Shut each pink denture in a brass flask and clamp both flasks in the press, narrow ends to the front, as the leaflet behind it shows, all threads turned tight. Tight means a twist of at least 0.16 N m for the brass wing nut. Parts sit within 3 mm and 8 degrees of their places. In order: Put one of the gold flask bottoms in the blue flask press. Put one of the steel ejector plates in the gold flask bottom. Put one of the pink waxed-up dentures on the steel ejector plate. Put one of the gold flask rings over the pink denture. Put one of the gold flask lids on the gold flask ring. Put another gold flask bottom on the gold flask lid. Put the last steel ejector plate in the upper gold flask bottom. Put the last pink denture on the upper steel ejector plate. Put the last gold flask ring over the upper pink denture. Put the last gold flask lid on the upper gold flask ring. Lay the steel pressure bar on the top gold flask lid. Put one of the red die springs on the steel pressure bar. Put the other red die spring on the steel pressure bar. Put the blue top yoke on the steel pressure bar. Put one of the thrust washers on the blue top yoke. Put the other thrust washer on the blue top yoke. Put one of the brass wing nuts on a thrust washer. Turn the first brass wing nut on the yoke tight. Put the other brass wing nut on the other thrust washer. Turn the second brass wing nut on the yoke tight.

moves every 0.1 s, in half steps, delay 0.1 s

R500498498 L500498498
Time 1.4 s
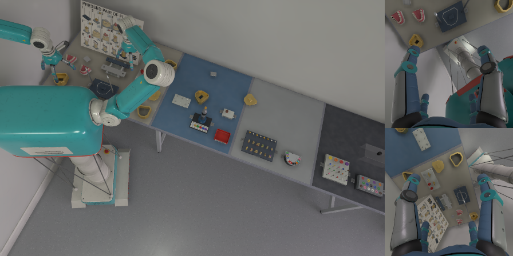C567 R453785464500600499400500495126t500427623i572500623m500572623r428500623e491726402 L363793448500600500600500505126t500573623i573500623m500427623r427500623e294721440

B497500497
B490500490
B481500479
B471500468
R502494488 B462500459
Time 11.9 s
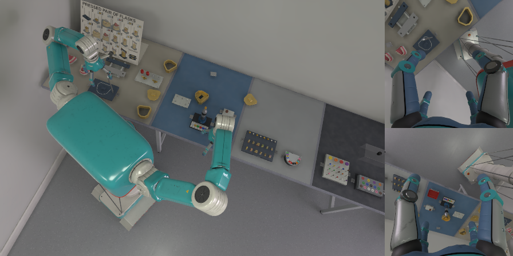C567 R554785353500600499425500566126t500427623i572500623m500572623r428500623e537726283 L412793441500600499597500475112t500562623i562500623m500438623r438500623e361775478

hold
L492506526500496500500e456492484
L486514556500492500500e414486467
L475520586498488498500e384462441
L467526606500486498500e385434423
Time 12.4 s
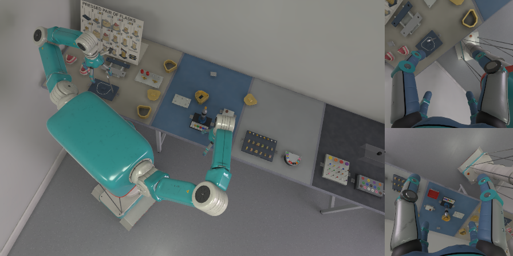C567 R554785353500600499425500566126t500427623i572500623m500572623r428500623e537725283 L410796449500600499598499479112t500563623i562500623m500438623r438500623e352773475

L459532614502480500500e403404411
L451538610502476500500e437390411
L441542598502472500500e467380414
L431544585502468500500e491396428
L417548569502462500500e500422442
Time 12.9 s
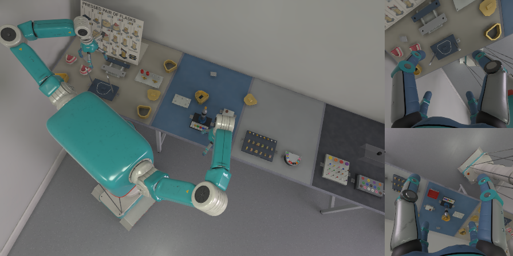C567 R554785353500600499425500566126t500427623i572500623m500572623r428500623e537726283 L397806478500600499600500500112t500563623i562500623m500438623r438500623e330749453

L406554555500456500500e500444452
L394558539500452500500e502456458
L390560523502452500500e502466466
L388558511502454500500
L388558503500456502500
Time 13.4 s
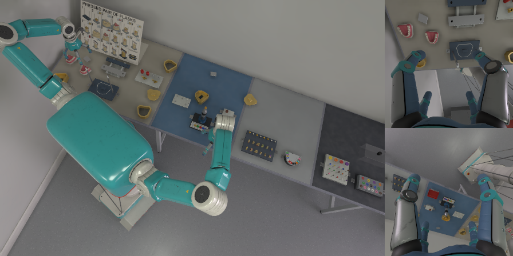C567 R554785353500600499425500566126t500427623i572500623m500572623r428500623e537726283 L369821489501600499591500540112t500563623i562500623m500438623r438500623e331734440

L386562499500458502500
L388564499500462502500
L394572499500468500500
L402582499500474500500
L412592499500480502500
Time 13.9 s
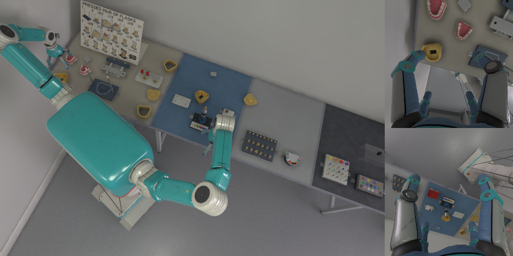C567 R554785353500600499425500566126t500427623i572500623m500572623r428500623e537726283 L340839489501600499572500570112t500563623i562500623m500438623r438500623e329734439

L426600499500484502500
L446604498500488500500
L466602498500494500500
L484584498
L494558498
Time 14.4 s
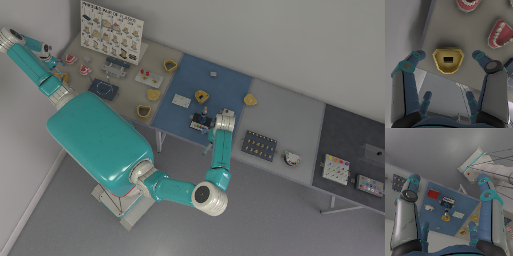C567 R554785353500600499425500566126t500427623i572500623m500572623r428500623e537726283 L325867489501600499564500577112t500563623i562500623m500438623r438500623e326751450

L500530498
L500508498
hold
L500498500
hold
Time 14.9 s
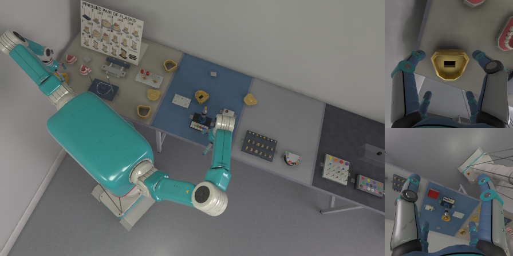C567 R554785353500600499425500566126t500427623i572500623m500572623r428500623e537726283 L324873489501600499564500577112t500563623i562500623m500438623r438500623e325758452

L502516502
L504536502500504500500
L504548500
L502548500
L502540498
